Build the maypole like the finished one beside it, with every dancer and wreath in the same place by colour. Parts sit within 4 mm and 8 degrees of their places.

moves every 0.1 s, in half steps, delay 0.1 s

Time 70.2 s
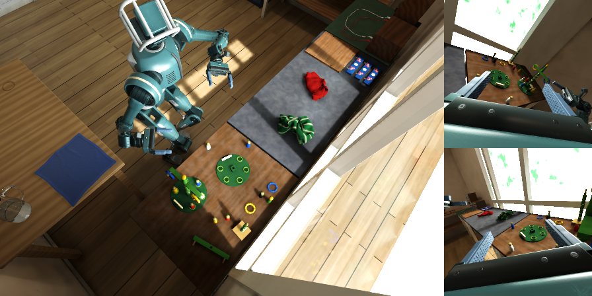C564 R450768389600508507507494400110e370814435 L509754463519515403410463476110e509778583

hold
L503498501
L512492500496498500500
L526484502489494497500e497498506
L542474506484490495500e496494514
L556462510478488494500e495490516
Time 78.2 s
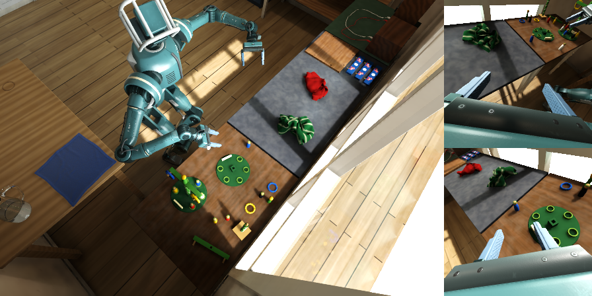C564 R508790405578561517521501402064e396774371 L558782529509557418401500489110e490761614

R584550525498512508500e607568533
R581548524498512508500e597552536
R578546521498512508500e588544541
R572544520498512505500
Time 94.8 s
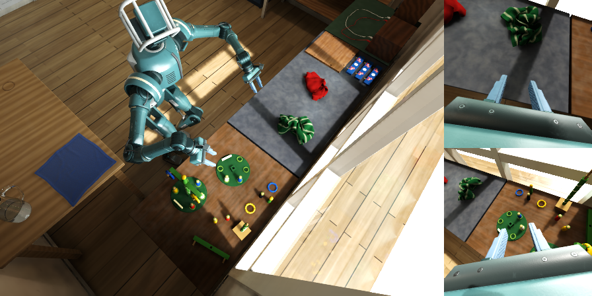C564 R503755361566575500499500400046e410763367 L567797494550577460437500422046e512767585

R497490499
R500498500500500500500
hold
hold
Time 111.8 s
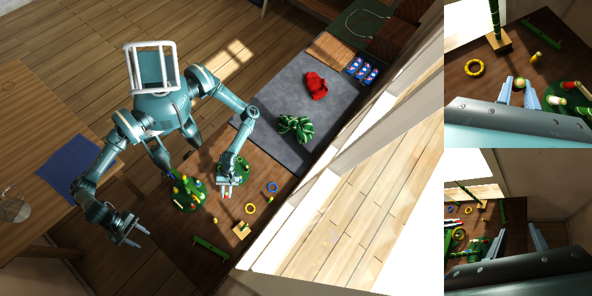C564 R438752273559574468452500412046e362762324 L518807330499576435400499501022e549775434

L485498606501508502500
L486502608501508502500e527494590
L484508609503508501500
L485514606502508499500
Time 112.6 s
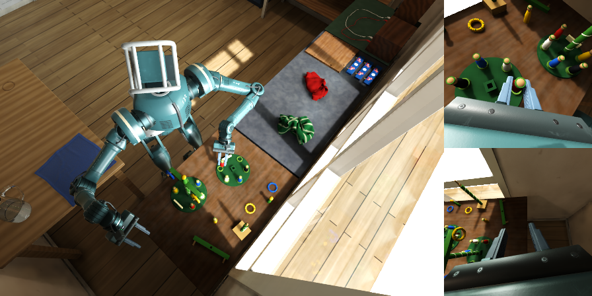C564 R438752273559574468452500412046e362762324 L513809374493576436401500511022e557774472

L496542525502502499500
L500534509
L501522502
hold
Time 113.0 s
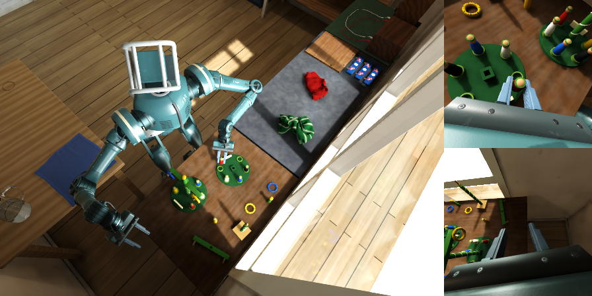C564 R438752273559574468452500412046e362762324 L512817381492577437401500513022e556776480

hold
hold
L499502485498500501500
L496504472
L495508471499500503500
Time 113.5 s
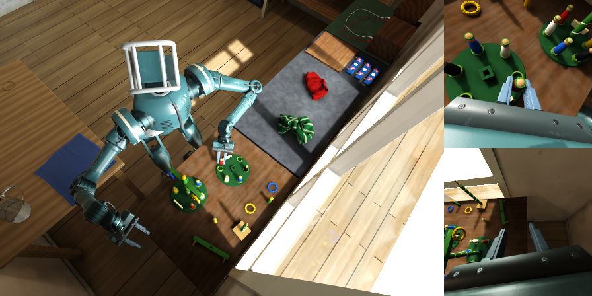C564 R438752273559574468452500412046e362762324 L512818380492577437401500513022e555777479

L495510475e500506475
L499510485
L501508493
L499510498
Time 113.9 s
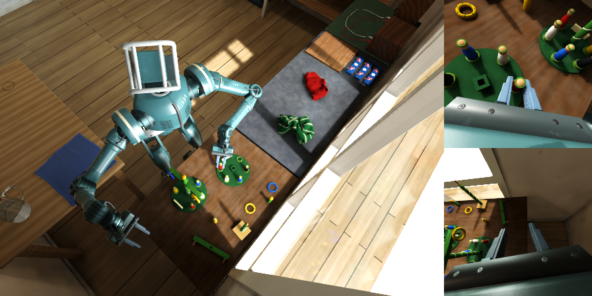C564 R438752273559574468452500412046e362762324 L511820374491576436401499513022e555779474

L498510501
L500510500
L500510500
L500512500
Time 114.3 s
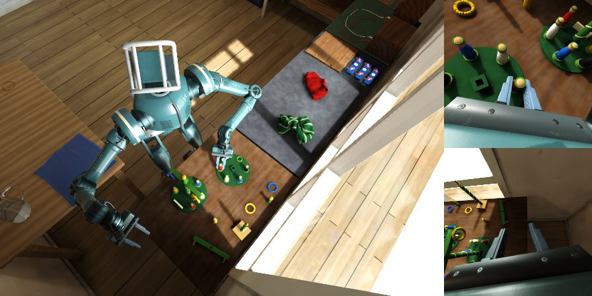C564 R438752273559574468452500412046e362762324 L511822374491576436401499513022e555780474

L500512500
hold
hold
L499502498500500500524
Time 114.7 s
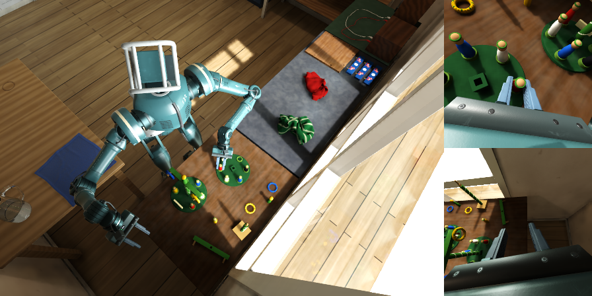C564 R438752273559574468452500412046e362762324 L511824374491576436401499513022e554781474

hold
hold
hold
hold
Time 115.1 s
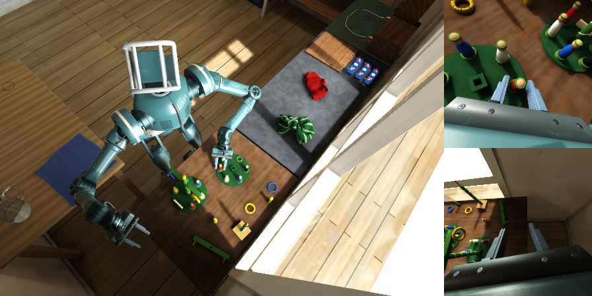C564 R438752273559574468452500412046e362762324 L511824374491576436401499513041e554781474

hold
L501496502
L502480512
L504460523
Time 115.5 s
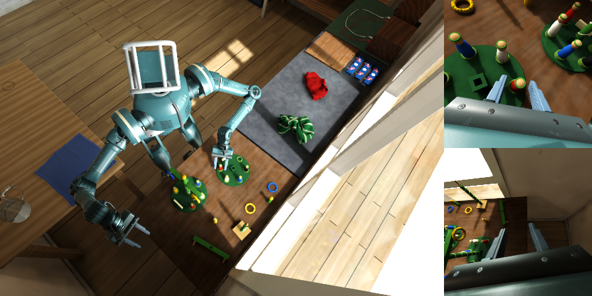C564 R438752273559574468452500412046e362762324 L511824374491576436401499513046e554781474

L506438524
L505426509
L499442464e513478454
L493464421
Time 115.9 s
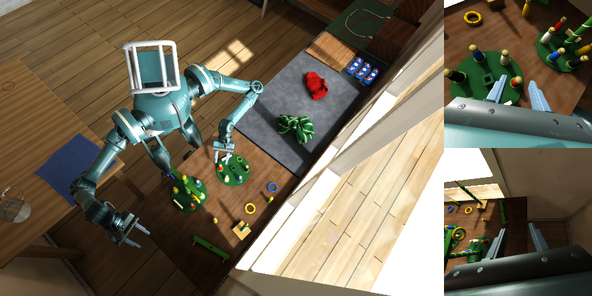C564 R438752273559574468452500412046e362762324 L512810377491576436401499513046e556775477

L491482400
L492488397
L492494397499500498500
L493498395
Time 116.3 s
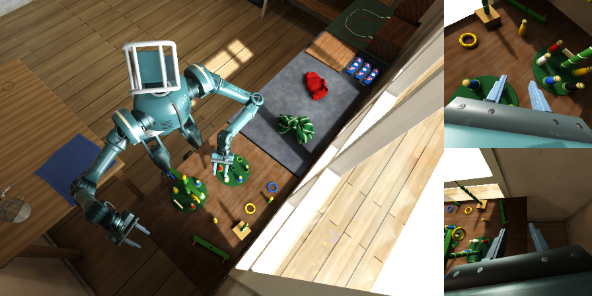C564 R438752273559574468452500412046e362762324 L510806356491576436401499513046e556776456

L491506396
L492510397
L494512401499500498500
L493514408
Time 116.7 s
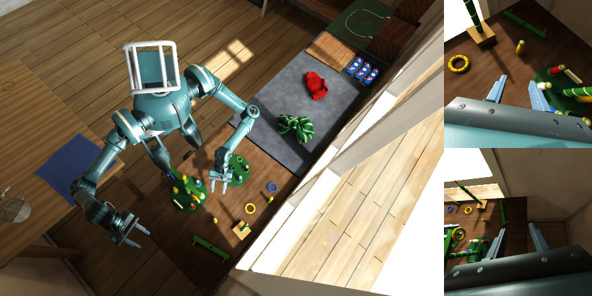C564 R438752273559574468452500412046e362762324 L508807333491577436401499513046e549776436

L494514419
L495514432
L498512446
L499508457
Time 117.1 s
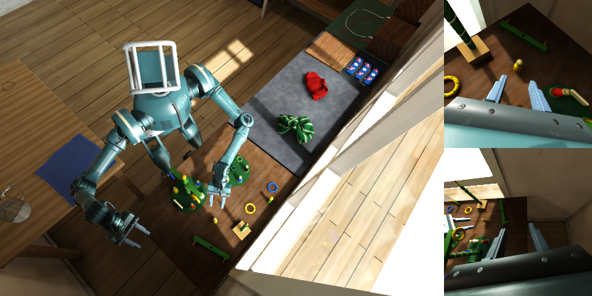C564 R438752273559574468452500412046e362762324 L506810316491577436401499513046e540775422

L501504477
L499502494
L500502500
hold
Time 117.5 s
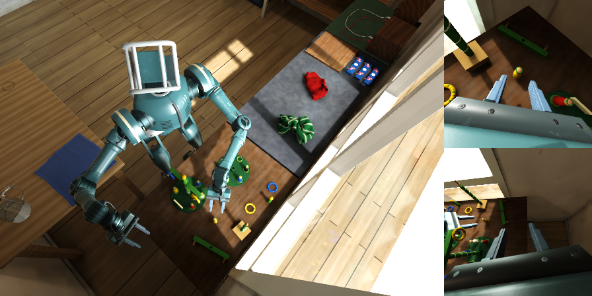C564 R438752273559574468452500412046e362762324 L506811312491576436401500513046e537775417

L501504497
L498516488
L496532477
L494544469
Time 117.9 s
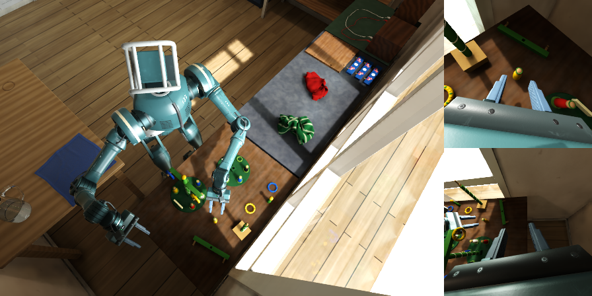C564 R438752273559574468452500412046e362762324 L506813310491576436401500513046e536775417

L496544468498500501500
L495540471
L496534477
L497526481
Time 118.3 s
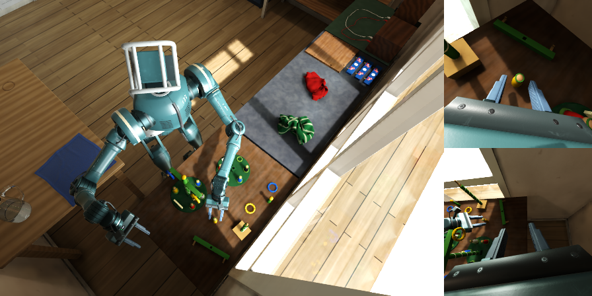C564 R438752273559574468452500412046e362762324 L505823304491576436401499513046e529778412

L500518487
L499508494
hold
L500500500
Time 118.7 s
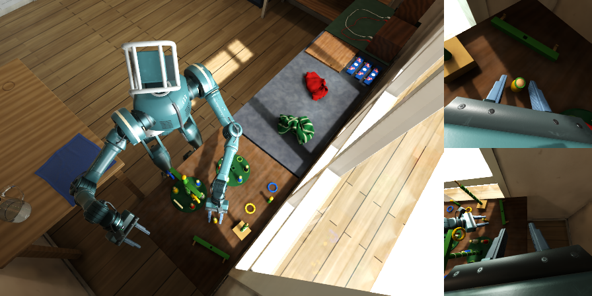C564 R438752273559574468452500412046e362762324 L504826301491576436401499513046e525779410

hold
L500500500500500500460
L500500500500500500460
L500500500500500500460
L500500500500500500463
hold
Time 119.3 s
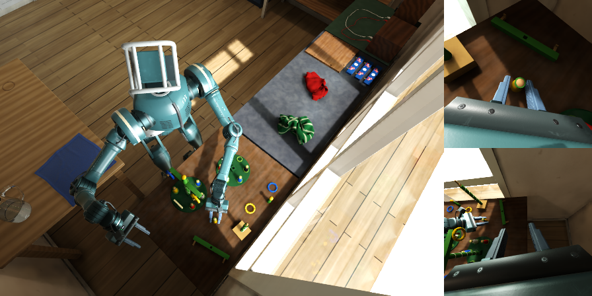C564 R438752273559574468452500412046e362762324 L504826301491576436401499513028e525779410

hold
L500496500
L500478500
L502458504
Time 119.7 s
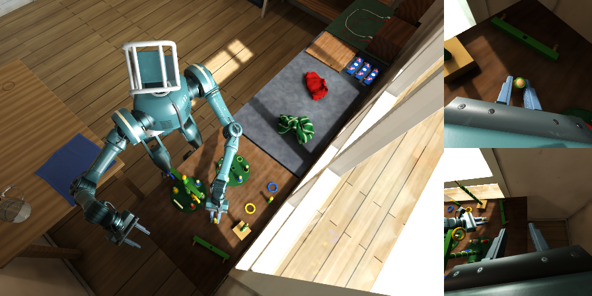C564 R438752273559574468452500412046e362762324 L504826301491576436401499513023e525779410

L508438519500498500500
L514430538
L522446565500494500500
L530466588501492502500
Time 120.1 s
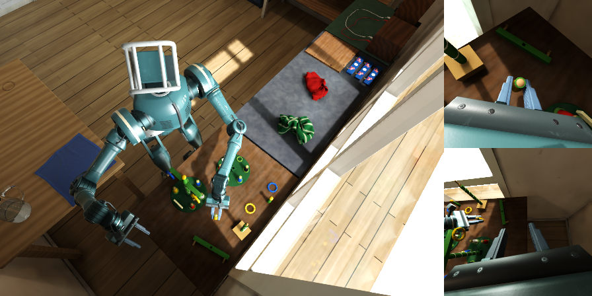C564 R438752273559574468452500412046e362762324 L506814305492576435401499512023e532775413

L533480598501490502500
L534484600503490501500e560496581
L537486601502490499500
L537486601502488499500
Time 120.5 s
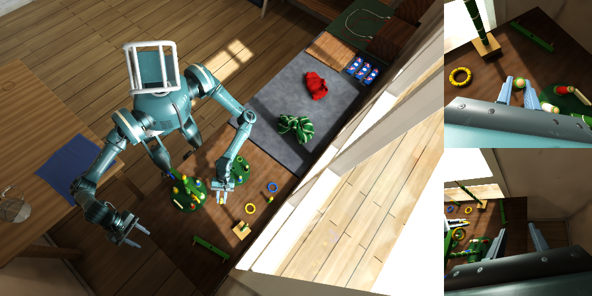C564 R438752273559574468452500412046e362762324 L512808323495576435400499506023e546775429

L535492602501488502500
L535494602501488502500
L536498603503488501500
L537502601502488499500
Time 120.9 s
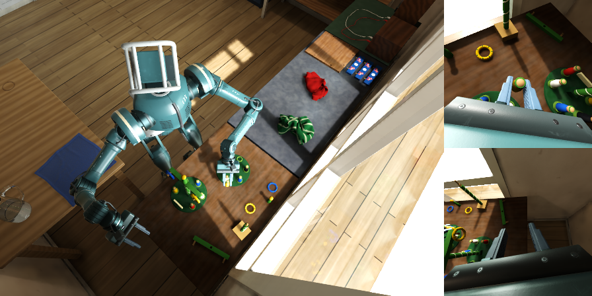C564 R438752273559574468452500412046e362762324 L521805348502576435400499496023e555775449

L537506601500488500500
L536510603501488502500
L535510602503490501500e502472613
L534512600502490499500e494464610
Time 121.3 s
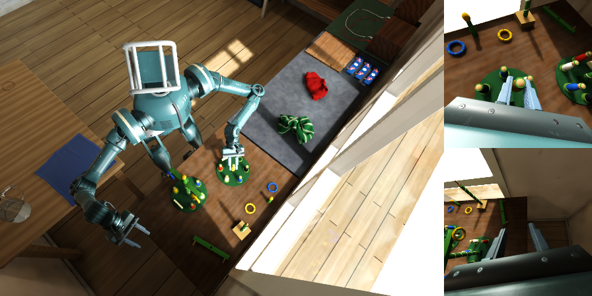C564 R438752273559574468452500412046e362762324 L529806370508576435401499487023e558773472

L533514594502490499500
L530518584500492500500
L524528564500494500500
L515538544
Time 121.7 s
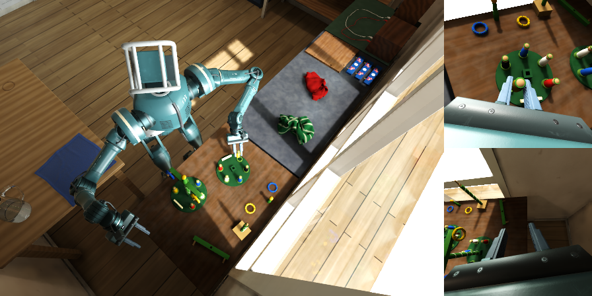C564 R438752273559574468452500412046e362762324 L536809390513576437402500480023e555765496

L508540523
L504534507
L500520500
L500508500
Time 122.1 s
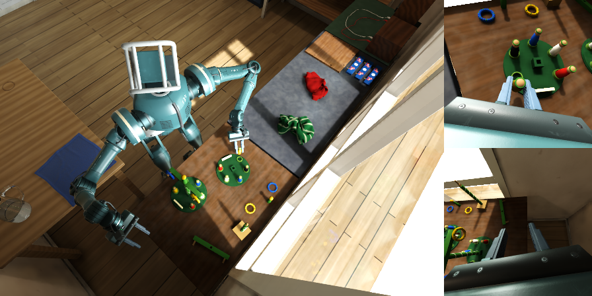C564 R438752273559574468452500412046e362762324 L538816396514576437402500479023e552764502

hold
L500500500
L501500497
L503504485
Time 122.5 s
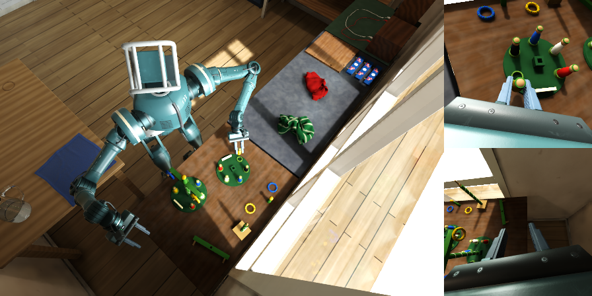C564 R438752273559574468452500412046e362762324 L538817396514576437402500479023e552764502

L506508474
L506510469
L506510474
L503510485
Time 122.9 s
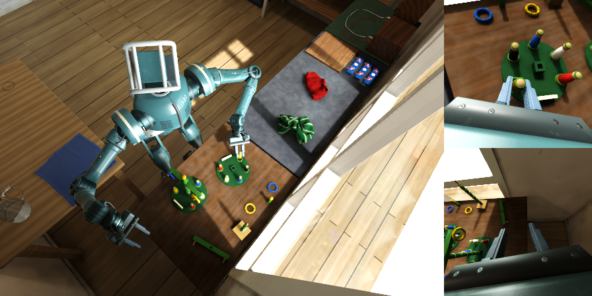C564 R438752273559574468452500412046e362762324 L539819391514576437402500479023e553768498

L502510495
L500510500498500501500
L500508500
L500510500
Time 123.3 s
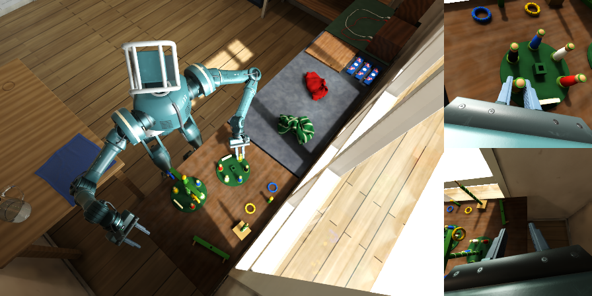C564 R438752273559574468452500412046e362762324 L539821389513576437402499479023e553770496

L499510498
L499512498
L500512500
L500506500
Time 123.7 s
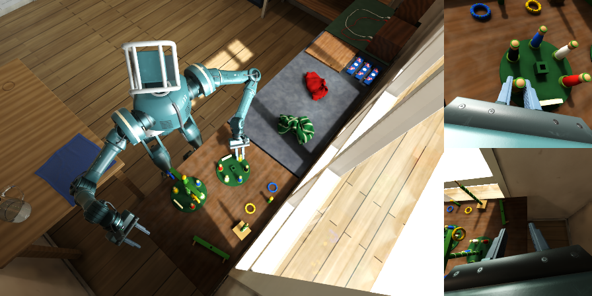C564 R438752273559574468452500412046e362762324 L539824389513576436402499479023e553771495

hold
hold
L500502500500500500523
hold
hold
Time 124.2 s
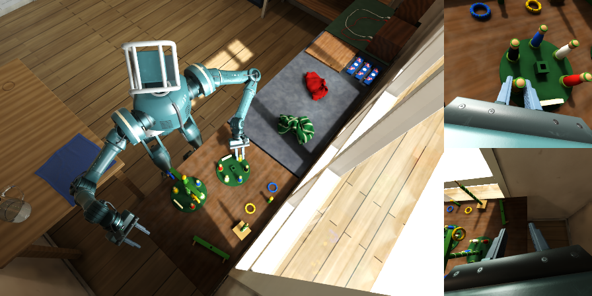C564 R438752273559574468452500412046e362762324 L539824389514576436402500479029e553771496

hold
hold
hold
L498488505
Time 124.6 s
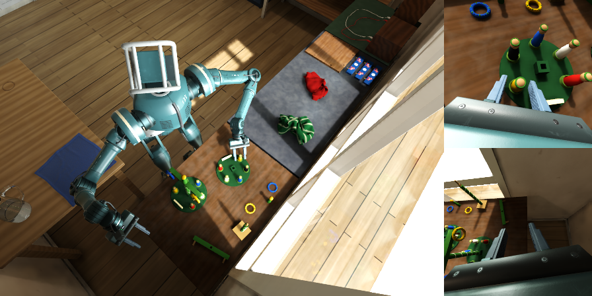C564 R438752273559574468452500412046e362762324 L539824389513576436402499479046e553771495

L496470518
L495446523
L492426518
L491426487e513478486
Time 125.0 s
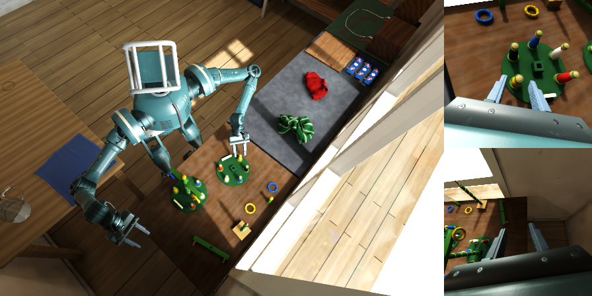C564 R438752273559574468452500412046e362762324 L538816393514576436402500479046e553767499

L494446439498500501500
L498464405497500499500
L499472394
L500472395497500499500
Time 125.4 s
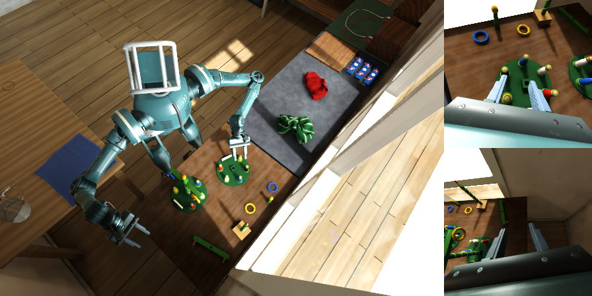C564 R438752273559574468452500412046e362762324 L537805379514575435402500479046e557768487

L499472394
L500472395497500499500e499502394
L500474395496500497500e493498399
L500474395e486494400
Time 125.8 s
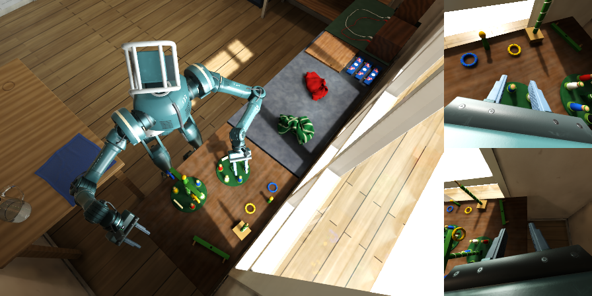C564 R438752273559574468452500412046e362762324 L537798356514574434402499479046e558771463

L501474397497498499500e482490405
L501472397495498498500
L501472397
L502474399
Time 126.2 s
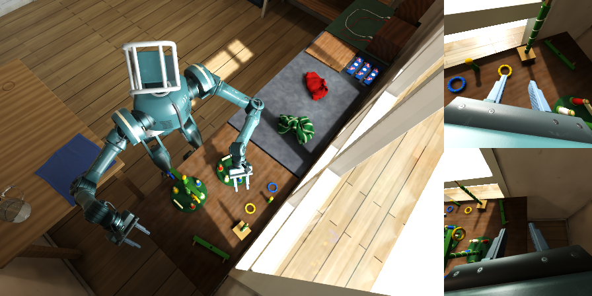C564 R438752273559574468452500412046e362762324 L537793333515573433402500478046e554769442

L502474399496500497500
L502476408
L502480424497500499500
L502484437
